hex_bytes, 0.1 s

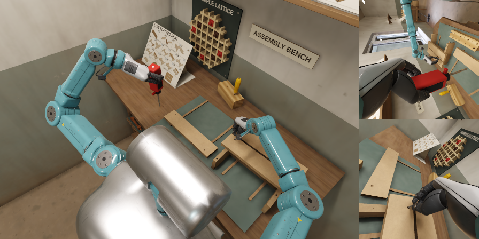R 271 800 578, 0 100 0, -19 0 98, 0, tips 15 40 124, 24 53 125, 6 54 125. L -99 508 648, 50 62 61, -77 0 64, 36, tips 16 -21 124, 24 -72 126, 6 -71 125. Base. Camera 959, 0 77 64, 100 0 0

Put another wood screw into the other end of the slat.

80080180F800800800FFF800800800800800800800800800800800800800800800C9B800800800800800800800800800800800800
